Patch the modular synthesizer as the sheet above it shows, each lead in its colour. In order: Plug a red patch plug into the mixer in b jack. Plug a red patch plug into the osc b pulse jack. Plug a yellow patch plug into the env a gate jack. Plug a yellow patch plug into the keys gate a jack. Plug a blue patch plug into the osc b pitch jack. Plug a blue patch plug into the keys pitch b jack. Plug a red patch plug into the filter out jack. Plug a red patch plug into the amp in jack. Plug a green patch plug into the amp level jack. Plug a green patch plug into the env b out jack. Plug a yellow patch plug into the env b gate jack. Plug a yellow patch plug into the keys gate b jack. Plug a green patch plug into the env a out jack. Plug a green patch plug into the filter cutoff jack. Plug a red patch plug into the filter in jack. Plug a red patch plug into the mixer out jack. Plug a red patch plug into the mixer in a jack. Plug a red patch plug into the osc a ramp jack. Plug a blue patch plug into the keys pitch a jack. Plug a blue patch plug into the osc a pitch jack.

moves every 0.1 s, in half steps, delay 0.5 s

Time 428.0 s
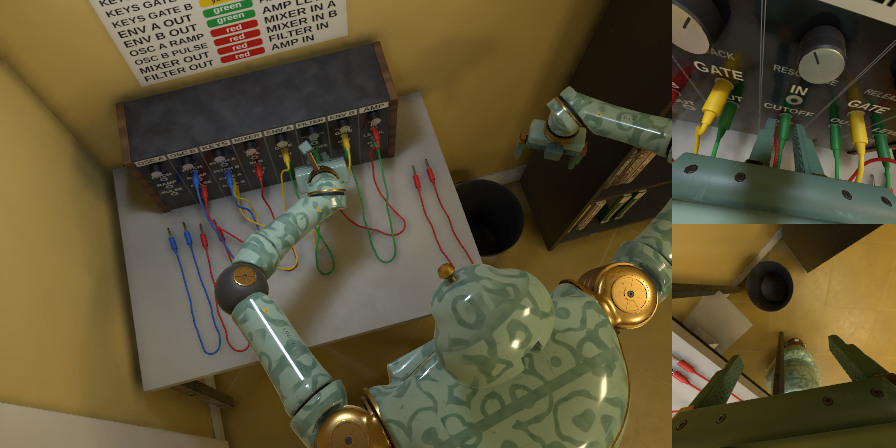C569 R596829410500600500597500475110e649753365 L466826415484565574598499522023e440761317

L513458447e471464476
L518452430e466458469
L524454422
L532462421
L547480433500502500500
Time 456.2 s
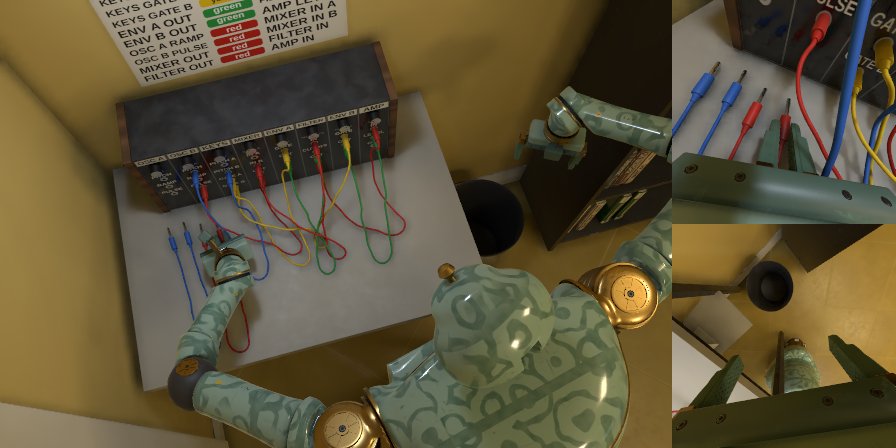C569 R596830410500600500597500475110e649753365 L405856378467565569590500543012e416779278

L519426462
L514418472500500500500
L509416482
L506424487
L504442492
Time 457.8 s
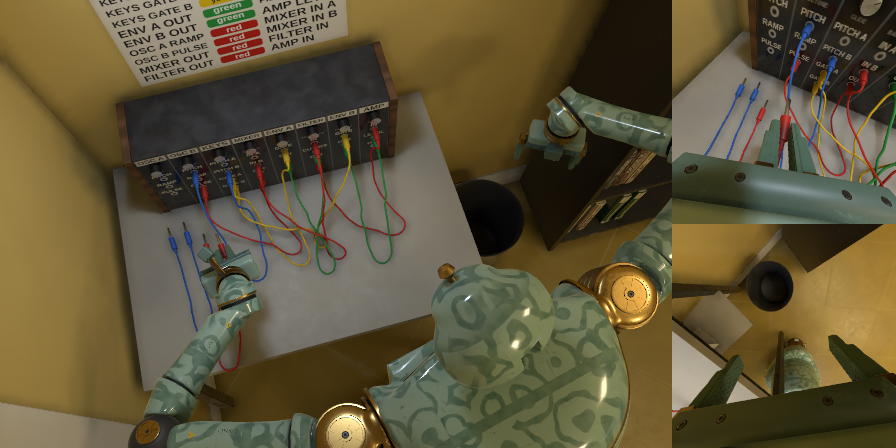C569 R596830410500600500597500475110e649753365 L415824358467565568590500543012e409764256

L561480574502518499500
L555484574500516500500
L541490571500512500500
L524494564500508500500
L508498554
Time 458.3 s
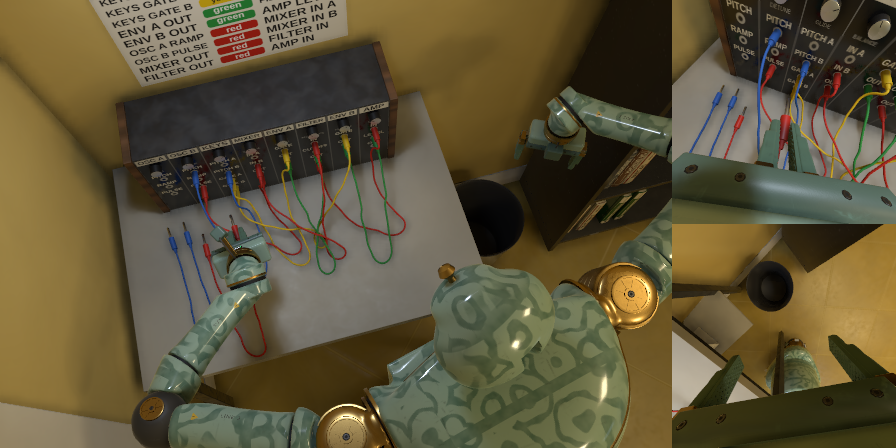C569 R596830410500600500597500475110e649753365 L426819371474565571594500534012e410762270

L497500546502502499500
L492500532
L494500521
L497498510500500500500
hold
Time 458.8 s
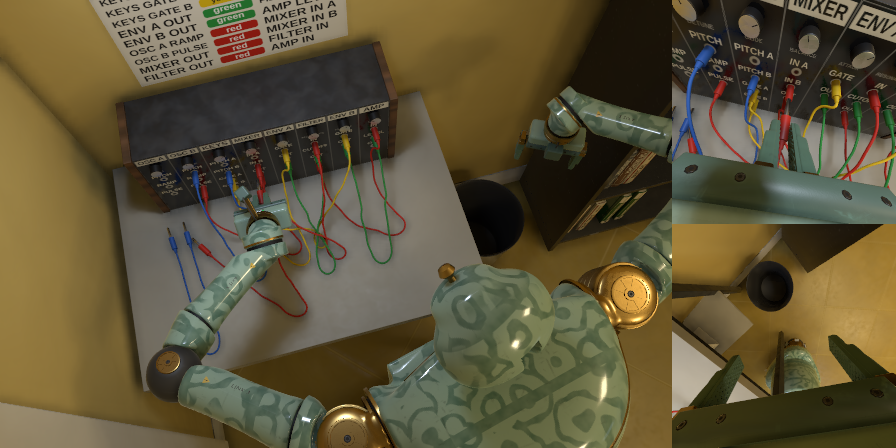C569 R596830410500600500597500475110e649753365 L436816389482565574597500523012e415762286

hold
hold
hold
L499498503
L496498508
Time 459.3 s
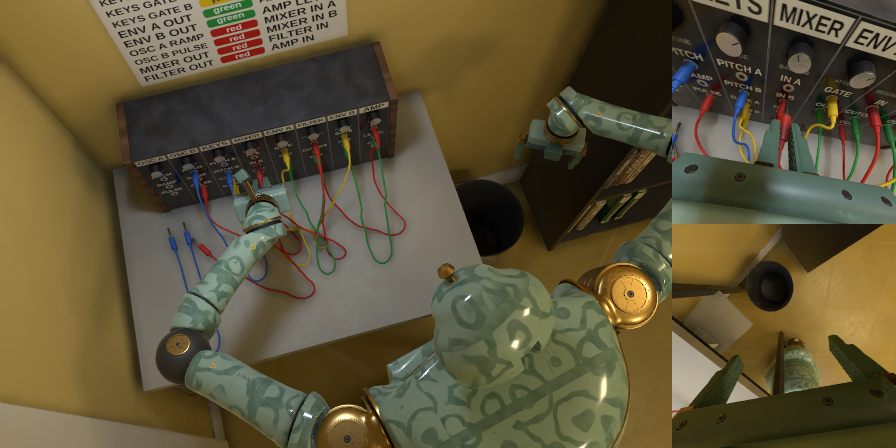C569 R596830410500600500597500475110e649753365 L435816396483565574597500523012e417762290

L494500515
L494500519503500501500
L494500521
L493498523
L494498525
L495498527
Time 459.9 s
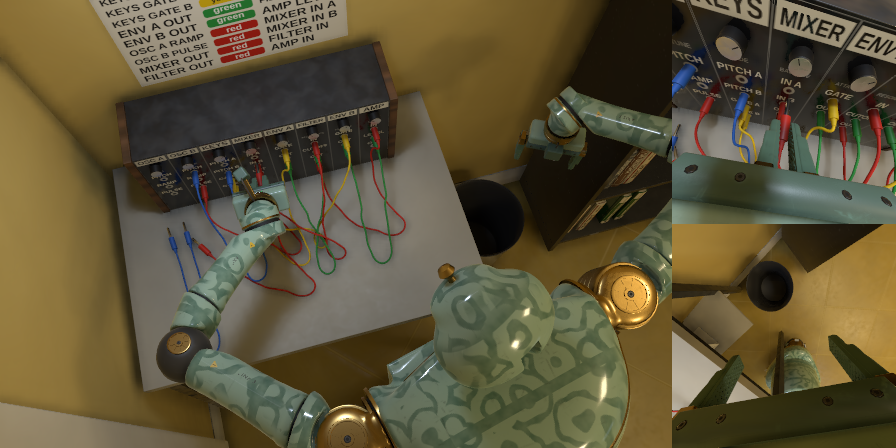C569 R596830410500600500597500475110e649753365 L434816397483565574597500523012e417762291

L495498527
L493498530
L491500530
L492500532
L493500528
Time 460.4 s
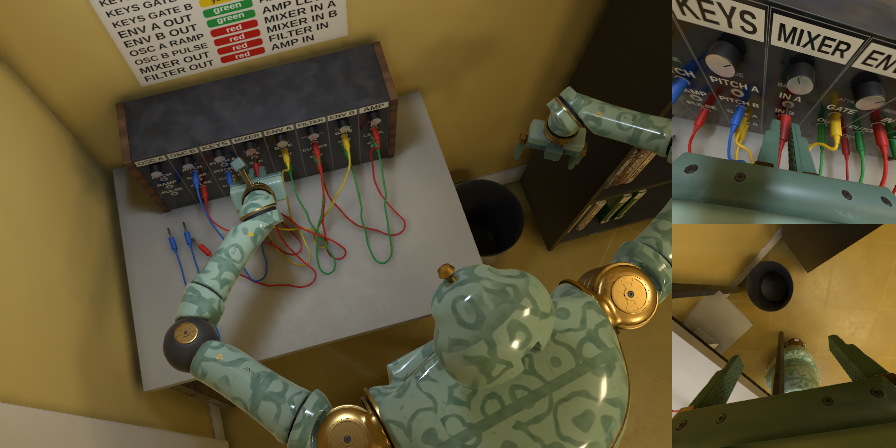C569 R596829410500600500597500475110e649753366 L433816403483564575597500523012e420762295

L494500521
L493500522
hold
hold
L494502521
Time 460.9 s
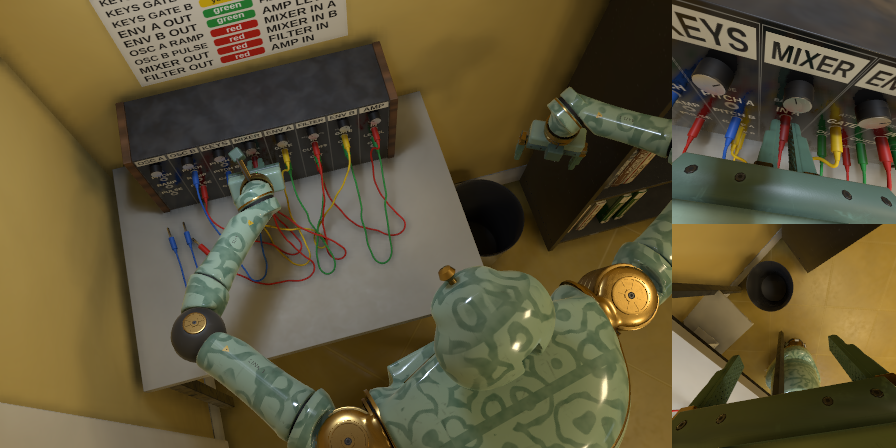C569 R596829410500600500597500475110e649753365 L432816407483565574597500523012e423762299

L496502514
L498500507
L500500500504500501500
L502500495
L502500495
hold
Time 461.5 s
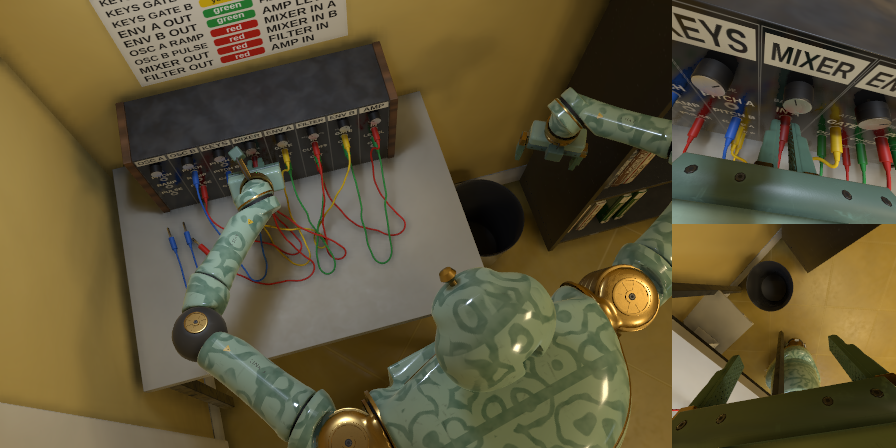C569 R596829410500600500597500475110e649753365 L432816407483565574597500523012e423762299

hold
L502500495500500500511
hold
hold
hold
L501496496
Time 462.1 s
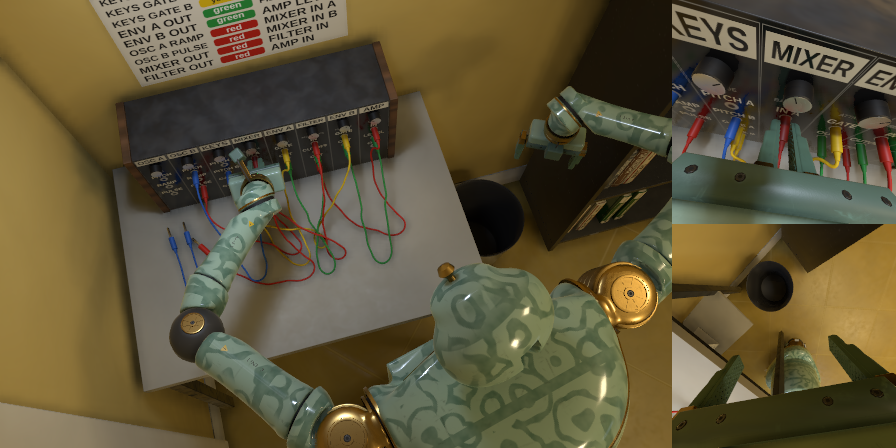C569 R596830410500600500597500475110e649753365 L432816407482564575597500523012e422762298

L503488490
L506474479
L509462463
L511450452
L512436449
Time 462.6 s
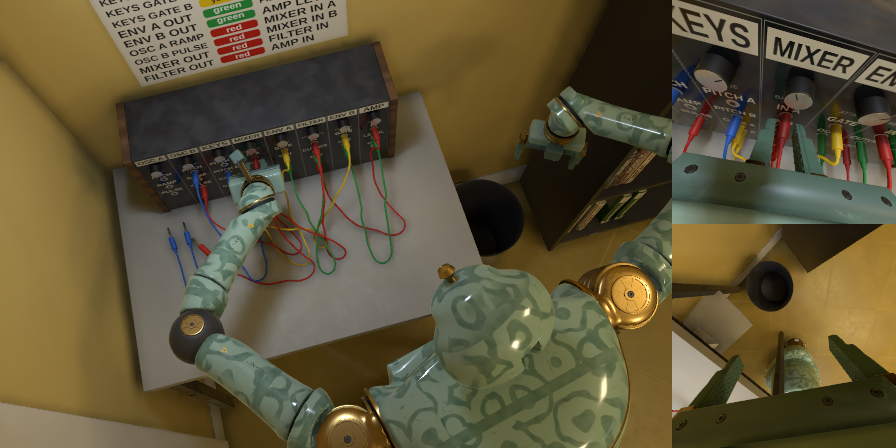C569 R596830410500600500597500475110e649753365 L432816406482564575597500523023e421762297

L510422456
L507406472
L504402486
L503404497497500499500
L500420500e506450500
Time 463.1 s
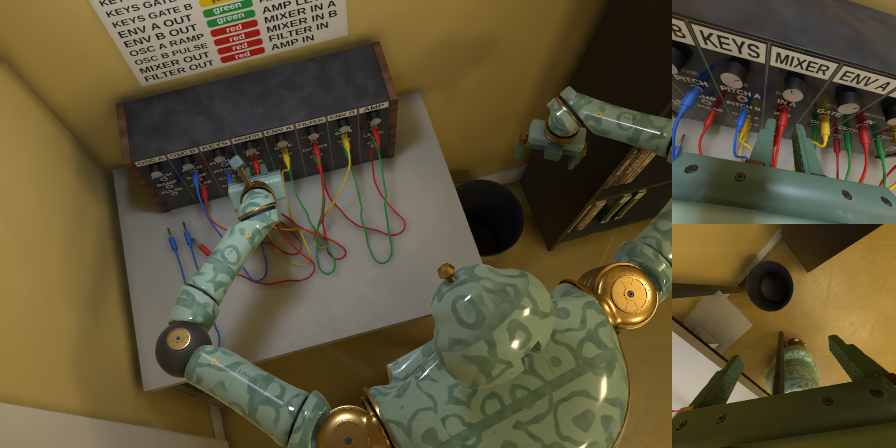C569 R596830410500600500597500475110e649753365 L434806397482564575597500523023e416757290

L500442500
L499466498
hold
hold
hold
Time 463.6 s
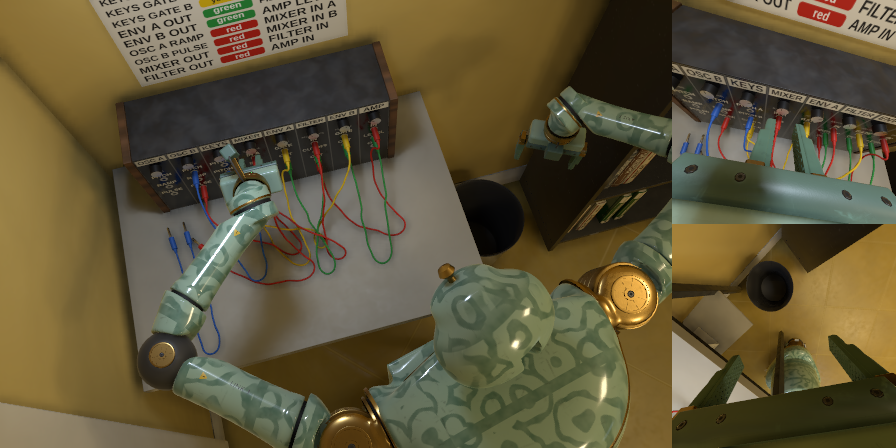C569 R596830410500600500597500475110e649753366 L435783393483565574597500523023e415744286

hold
B498501495
B492505482
B483511463
B476515448
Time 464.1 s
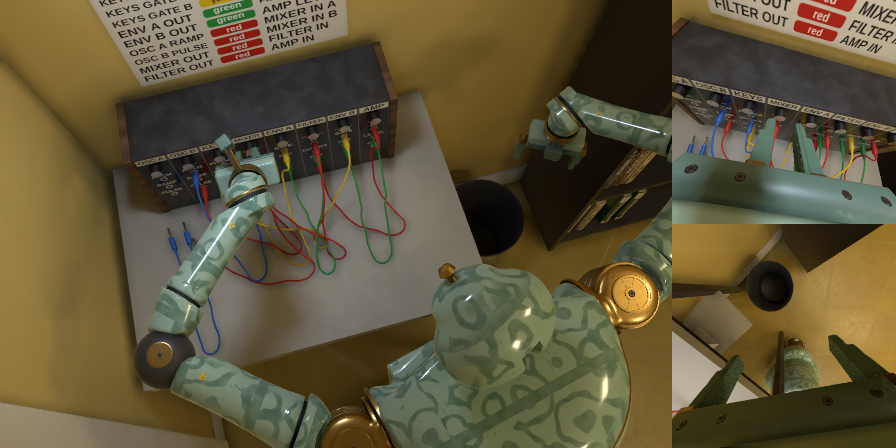C569 R596830410500600500597500475110e649752366 L435778393482565574597500523023e416742285

B472518439
B473518440
B477515449
B485510465
B493504484
hold
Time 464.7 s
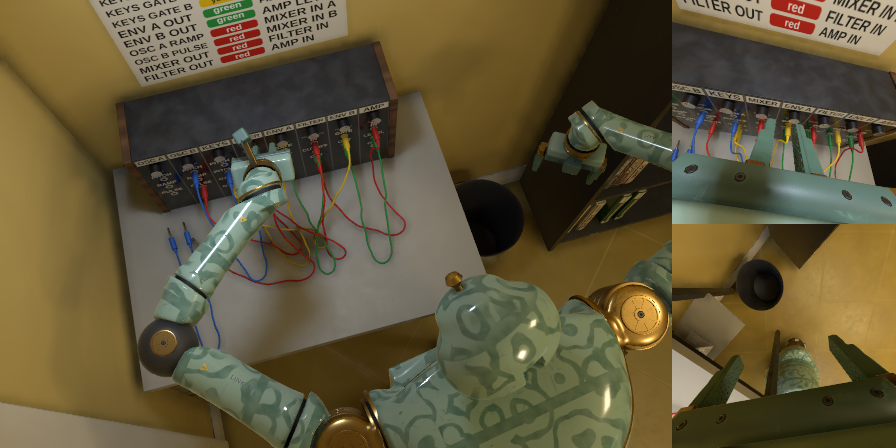C569 R611829395500600500593500464110e660752340 L449778397491565576599500512023e418742293

hold
hold
hold
hold
R500508500e502516499 L500508500e499518503
